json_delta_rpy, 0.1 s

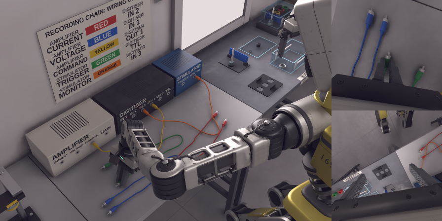R 340 -150 1088, 0 0 -100, 0 100 0, 110. L 318 563 796, -11 32 -94, 95 32 0, 12. Base. Camera -405 785 1821, 64 -35 -69, -48 -88 0

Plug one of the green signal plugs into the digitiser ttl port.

{"left": {"position": {"x": 4.4, "y": -8.0, "z": 14.6}, "rotation": {"roll": 0.0, "pitch": 0.0, "yaw": -3.4}, "grip": 0.00}}
